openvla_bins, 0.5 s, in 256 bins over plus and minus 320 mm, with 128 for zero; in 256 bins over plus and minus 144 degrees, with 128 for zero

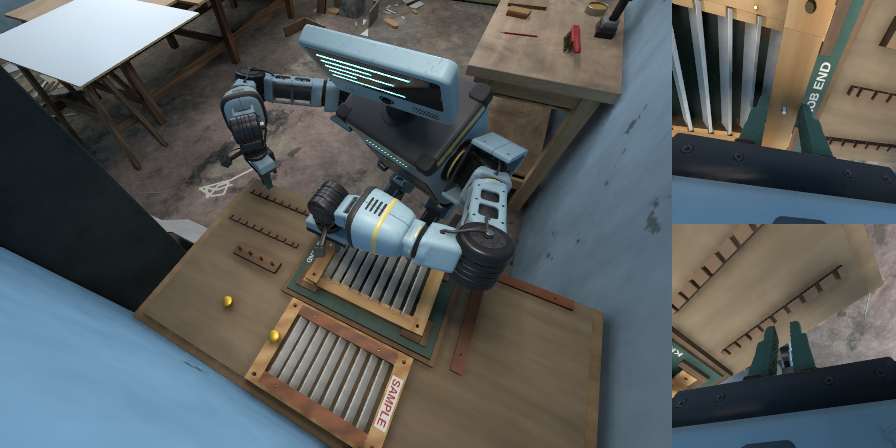R -217 -129 940, 6 55 83, -63 -63 46, 16. L -14 58 823, 1 50 87, -88 -41 24, 34. Base. Camera 1675, -6 -55 -83

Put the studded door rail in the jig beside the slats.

128 128 128 128 128 128 37 123 127 136 128 128 128 0 128 128 128
